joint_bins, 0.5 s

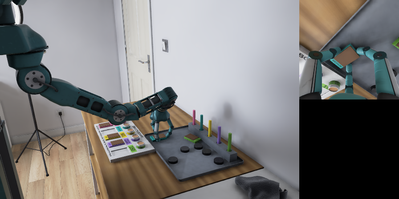R joints -9 49 53 41 -105 90, 596 148 20, 0 0 -100, 31 -95 0, 52, tips 0 -34 152, 27 16 153, -32 18 152. Torso joints 596. Base. Camera 170 -941 618, 31 89 -32, 94 -34 -6

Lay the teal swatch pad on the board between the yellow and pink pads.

125 122 157 132 116 150 56 128 135 125 120 122 125 137 122 124 128 128 128 128
